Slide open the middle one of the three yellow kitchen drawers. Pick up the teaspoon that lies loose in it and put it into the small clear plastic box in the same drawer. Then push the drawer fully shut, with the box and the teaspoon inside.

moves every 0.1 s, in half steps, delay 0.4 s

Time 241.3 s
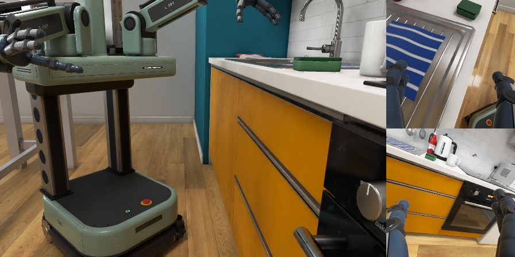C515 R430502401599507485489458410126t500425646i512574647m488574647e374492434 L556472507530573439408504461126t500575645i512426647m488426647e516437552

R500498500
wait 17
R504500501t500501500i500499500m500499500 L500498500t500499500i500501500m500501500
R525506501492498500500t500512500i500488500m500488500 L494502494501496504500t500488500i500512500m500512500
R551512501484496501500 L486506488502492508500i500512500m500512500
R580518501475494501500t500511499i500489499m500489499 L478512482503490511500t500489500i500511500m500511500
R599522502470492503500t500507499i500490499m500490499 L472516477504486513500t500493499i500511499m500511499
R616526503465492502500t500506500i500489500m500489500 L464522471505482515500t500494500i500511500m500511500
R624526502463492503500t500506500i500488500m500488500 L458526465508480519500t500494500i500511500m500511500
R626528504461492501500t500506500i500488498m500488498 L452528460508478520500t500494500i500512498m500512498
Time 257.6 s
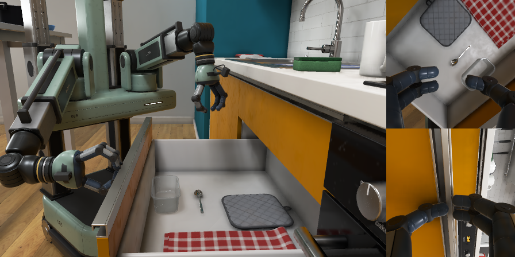C515 R460564399600500505500400500005t500488631i512510632m488510632e397554419 L514548467511599489424501435034t500528629i512477631m488477631e495494493

L483620459518548511500t500499500
L487626472513536509500t500499499i500502499m500502499
L492628481508524506500i500500501m500501500
L497630490t500498499i500502499m500502499
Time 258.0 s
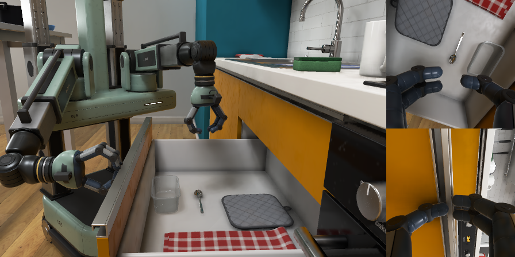C515 R460564399600500505500400500005t500488631i512510632m488510632e397554419 L510564458502600503405503468023t500522630i512481630m488482631e497506477

L499628496t500498500i500500501m500499500
L500624500
L498616501
L500594500
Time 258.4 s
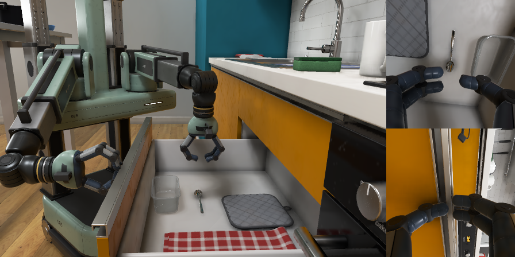C515 R460564399600500505500400500005t500488631i512510632m488510632e397554419 L508586453499599511401500488021t500521629i512482630m488483630e497525469

L500568500
L501538502
hold
hold
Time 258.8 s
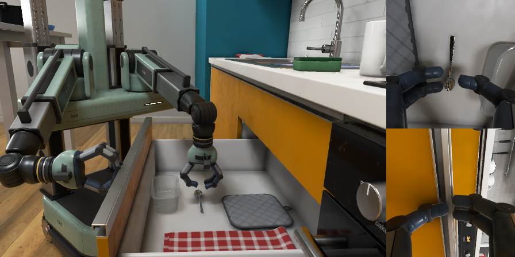C515 R460564399600500505500400500005t500488631i512510632m488510632e397554419 L508606453499599511401500489020t500519629i512482631m488482630e498541468

L500500500
Lt500500501
hold
L500502500
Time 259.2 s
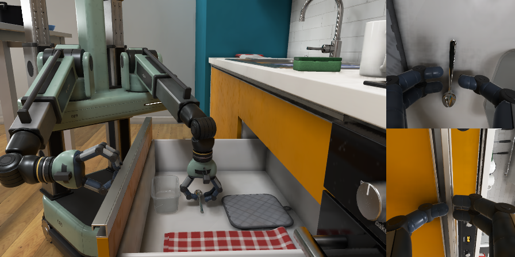C515 R460564399600500505500400500005t500488631i512510632m488510632e397554419 L508613453499599510401500489020t500519629i512482631m488482630e498545468

L500506500
L498510501
Rt500515489m500485489 L498512501
L498512501
L500514500
L500514500
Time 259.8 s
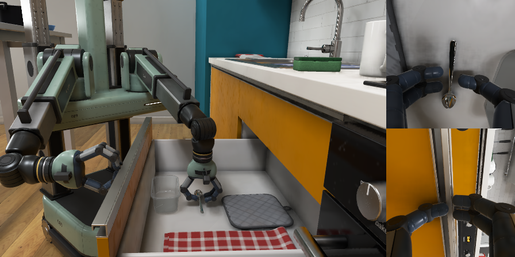C515 R460564399600500505500400500005t500488631i512510632m488510632e397554419 L508614453499599510401500489020t500519630i512482631m488482630e498546468

L500514500
L500514500
L500514500
L500514500
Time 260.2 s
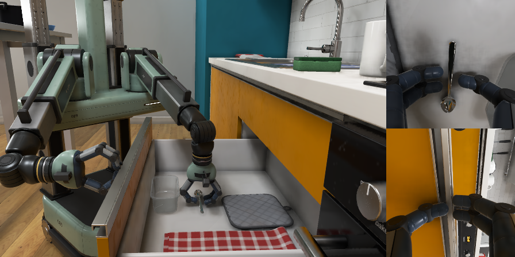C515 R460564399600500505500400500005t500488631i512510632m488510632e397554419 L508616453499599510401500489020t500519630i512482631m488482630e498548468

R500498500 L500498500i500499500
Li500499501
Lt500501500
Li500499501
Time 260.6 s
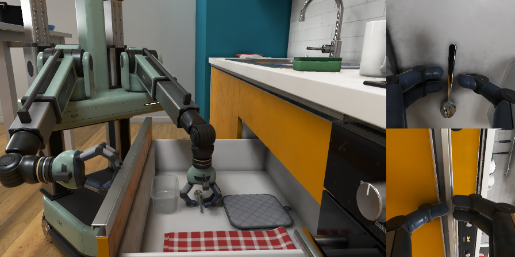C515 R460564399600500505500400500005t500488631i512510632m488510632e397554419 L508619453499599510401500489019t500519630i512483630m488482630e498550468

hold
Li500499501
Lt500495500i500504501m500505501
Li500505500
Lt500495500i500505500m500505500
Lt500497500i500505500m500506500
Lt500497500i500505500m500506500
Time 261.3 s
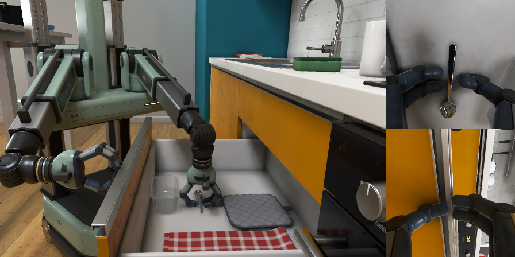C515 R460564399600500505500400500005t500488631i512510632m488510632e397554419 L508618453499599510401500489020t500519629i512482630m488482630e498550468

Lt500497500i500505500m500505500
Lt500496500i500505500m500506500
Lt500501500i500505500
Lt500499499i500501499m500501499
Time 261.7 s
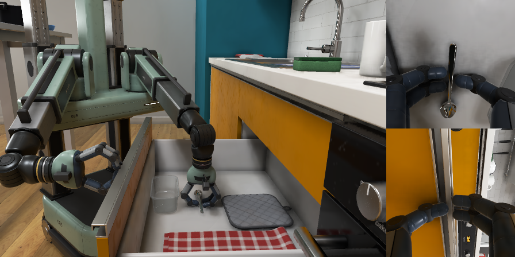C515 R460564399600500505500400500005t500488631i512510632m488510632e397554419 L508618453499599510401500489007t500513630i512489631m488490631e498550468

Lt500497497i500502498m500502497
Li500501498
Lt500495498i500503499m500503499
Lt500496499i500502499
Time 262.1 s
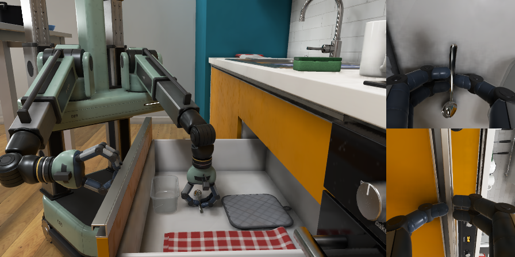C515 R460564399600500505500400500005t500488631i512510632m488510632e397554419 L508618453499599510401500489003t500513630i512492631m488493632e498550468

Lt500497499
Lt500498499
Lm500503498
hold
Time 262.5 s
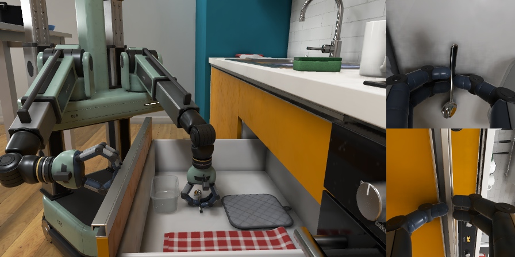C515 R460564399600500505500400500005t500488631i512510632m488510632e397554419 L508618453499599510401500489001t500511628i512492630m488493631e498550468

L498492501
L496478501496500501500
L490460503489502503500
L480444504477504507500
L473428506467506510500
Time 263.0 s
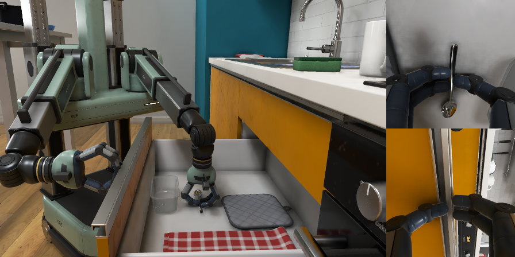C515 R460564399600500505500400500005t500488631i512510632m488510632e397554419 L508618453499599510401500489001t500511629i512492630m488493631e498550468

L465416509462506512500
L461412508457508511500
L456412507455508511500
L452420508455508511500
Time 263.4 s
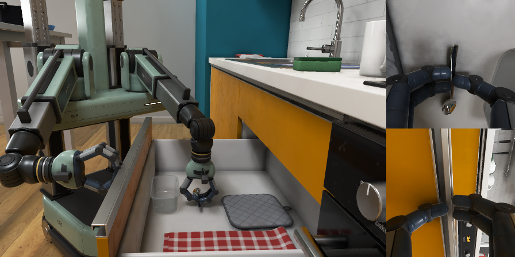C515 R460564399600500505500400500005t500488631i512510632m488510632e397554419 L505612453497600502400497491001t500511629i512493630m488494630e496542475

L448428509455506511500
L438446510455506511500
L430466511457506509500
L434482510462506507500
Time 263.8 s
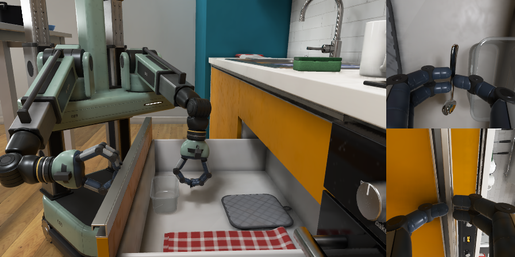C515 R460564399600500505500400500005t500488631i512510632m488510632e397554419 L497596454489596476401488498001t500511629i512493630m488494630e492532490

L445494506473504506500t500497499i500502499m500501500
L466498504482504503500
hold
Lm500502500
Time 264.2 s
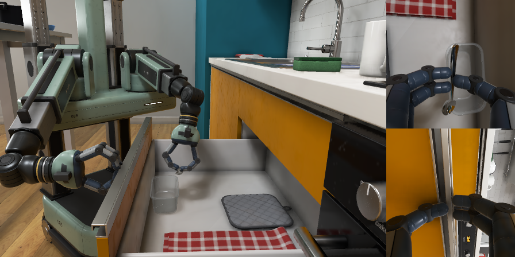C515 R460564399600500505500400500005t500488631i512510632m488510632e397554419 L486589455483587453402483505001t500511629i512493630m488494630e485530504

hold
L500498500
hold
Rt500514490i500485490
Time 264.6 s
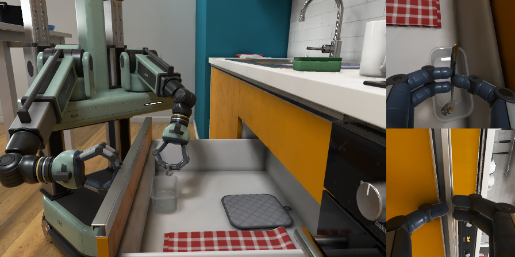C515 R460564399600500505500400500005t500488631i512510632m488510632e397554419 L482588455481583447402483508000t500511629i512493630m488494630e482531509

hold
hold
L500496500
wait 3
L500518500
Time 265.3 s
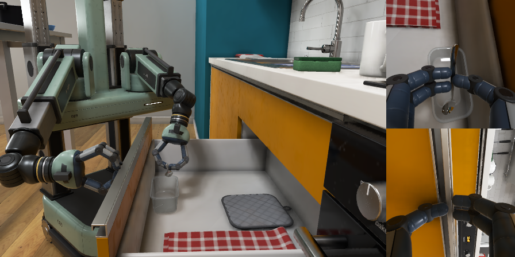C515 R460564399600500505500400500005t500488631i512510632m488510632e397554419 L482588455481583447402482508000t500511630i512493630m488494631e482531508

L498538501501498502500
L498556501
L498560501
L500550500
L500536500i500501500m500501499
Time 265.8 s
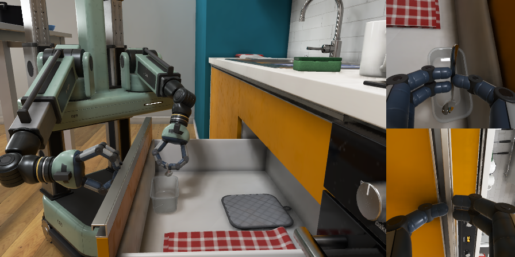C515 R460564399600500505500400500005t500488631i512510632m488510632e397554419 L482590455481583447402482508000t500511630i512493630m488494631e482533508

L501520502t500499500m500501500
Lt500501500i500499500m500499500
Lt500503500i500497500m500497500
Lt500506500i500494500m500494500
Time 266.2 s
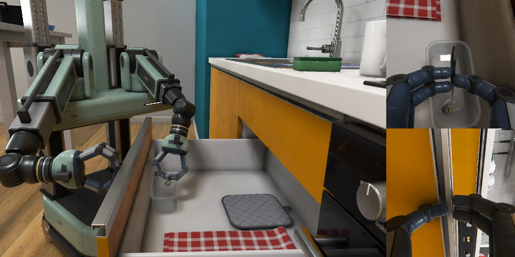C515 R460564399600500505500400500005t500488631i512510632m488510632e397554419 L482599455481583447402481507000t500511630i512493630m488494631e482540508

Li500494501m500492500
Lt500502500
Li500497500
hold
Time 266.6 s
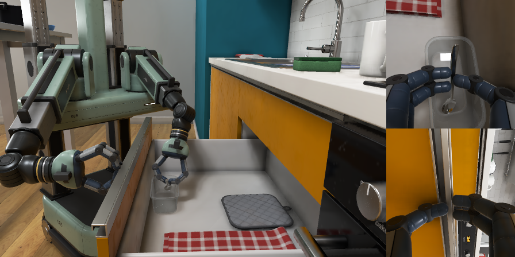C515 R460564399600500505500400500005t500488631i512510632m488510632e397554419 L482601455481583447402482507005t500514630i512491630m488492631e482541508

Li500499500
hold
hold
L500478500
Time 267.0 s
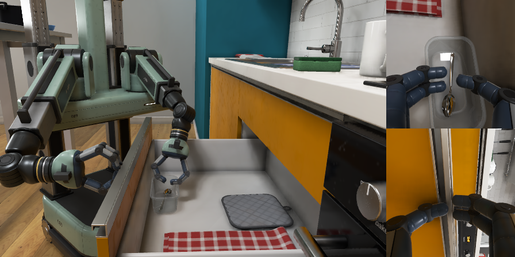C515 R460564399600500505500400500005t500488631i512510632m488510632e397554419 L482601455481583447402482507013t500516630i512486630m488486631e482541508

L502454499t500505500i500494500m500494500
L506424498505498494500t500513500i500486500m500486500
L510402497509496489500
L513384494516492483500
L517374495518490478500
L516370497522490477500m500499500
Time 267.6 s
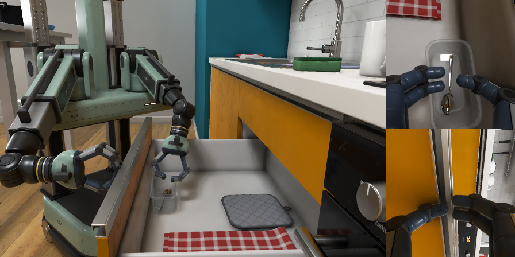C515 R460564399600500505500400500005t500488631i512510632m488510632e397554419 L482595455481583448402482507023t500521630i512481631m488481631e482536508

L516370504522490475500
L514374504520490477500
L513382502518490478500
L511406501516490483500
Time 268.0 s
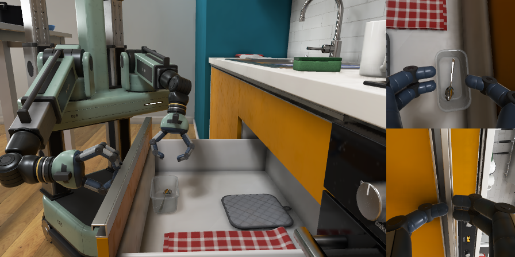C515 R460564399600500505500400500005t500488631i512510632m488510632e397554419 L485572455495590457400495500040t500529630i512472631m488472631e478518504

L508430500512494486500
L506460500
L502480501
hold
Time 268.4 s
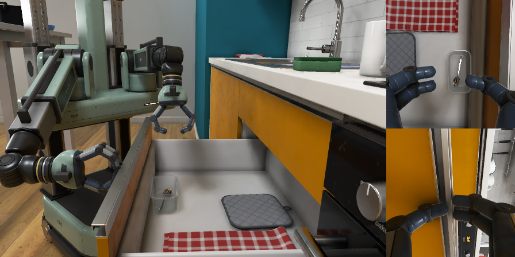C515 R460564399600500505500400500005t500488631i512510632m488510632e397554419 L487554455508594467400507495040t500529630i512472631m488472631e473501499

L500498500
hold
hold
hold
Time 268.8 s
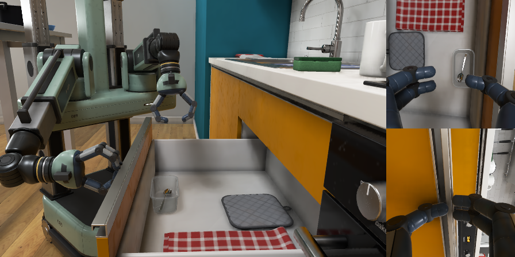C515 R460564399600500505500400500005t500488631i512510632m488510632e397554419 L488550456511594469401510494040t500529630i512472631m488472631e472497498

R519498501
R539498503
R559498503
R576500504
R592500506
R606500506
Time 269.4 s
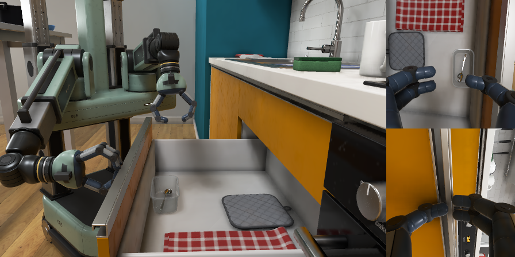C515 R463564400600500505500400500005t500488630i512510631m488510631e398554419 L488550455511594469401510494040t500529630i512472631m488472631e472497498

R619498506
R628498507
R631498506
R631500506
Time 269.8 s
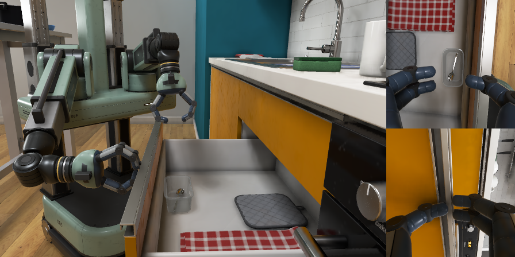C515 R475564400600500505500400500005t500488630i512510631m488510631e409554419 L488550455511594469401510494040t500529630i512472631m488472631e472497498

R631500506
R631498506
R631498506
R631498506
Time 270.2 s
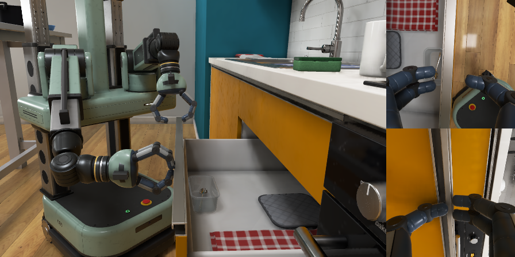C515 R496564401600500505500400500005t500488630i512510631m488510631e426554419 L488550455511594469401510494040t500529630i512472631m488472631e472497498

R627498505
R621498505
R610498504
R597498504
